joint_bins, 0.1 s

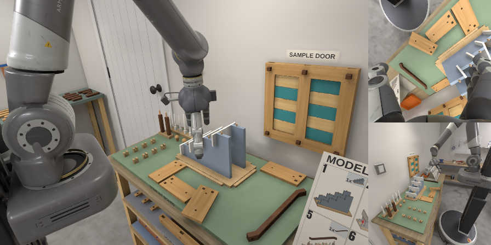R joints 8 14 17 128 -18 44 -55, 463 57 274, 1 0 -100, 55 84 1, 152, tips 0 -109 165, 30 106 167, 0 107 167, -30 107 167. Torso joints 881. Base. Camera 93 -557 647, 43 81 -41, 86 -50 -11

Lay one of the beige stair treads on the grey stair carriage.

129 129 127 129 131 125 129 254 128 125 126 128 130 127 128 130 127 128 130 127 128 128 128 128
